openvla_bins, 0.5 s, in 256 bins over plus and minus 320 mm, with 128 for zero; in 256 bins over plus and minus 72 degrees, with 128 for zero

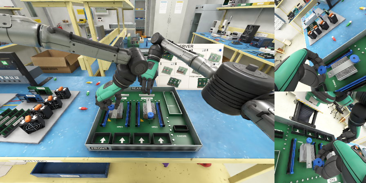R 55 -7 498, -2 79 61, -51 52 -69, 19, tips 15 28 124, 24 61 125, 7 62 125, -10 43 56, -22 42 51. L -106 60 418, 0 79 61, 100 0 0, 19, tips 14 -29 124, 24 -63 125, 6 -63 125, -10 -43 56, -22 -41 51. Base. Camera 433, 0 -79 -61

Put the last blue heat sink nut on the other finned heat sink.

129 137 134 128 129 128 9 128 128 128 128 128 128 128 128 128 128 128 128 128 128 128 130 136 133 133 127 129 10 128 128 128 128 128 128 128 128 128 128 128 128 128 128 128 128 128 128
